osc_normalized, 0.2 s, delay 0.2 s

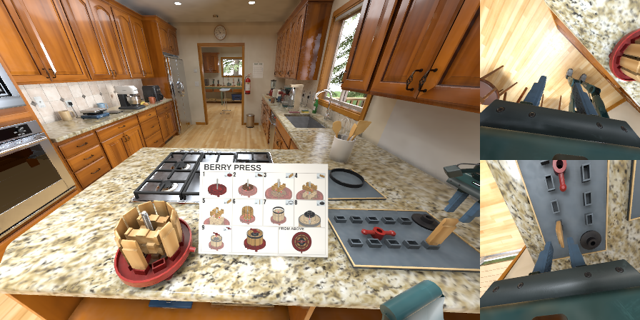R 235 -742 165, 2 1 -100, 94 -34 1, 29. L 377 425 270, -1 1 -100, 15 -99 -2, 52. Base. Camera 116 -28 526, 83 -28 -48, -31 -95 0

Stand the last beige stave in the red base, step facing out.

[0.002, 0.000, -0.080, 0.000, 0.000, 0.000, 0.48, 0.000, 0.000, 0.000, 0.000, 0.000, 0.000, 0.05, 0.000, 0.000, 0.000]
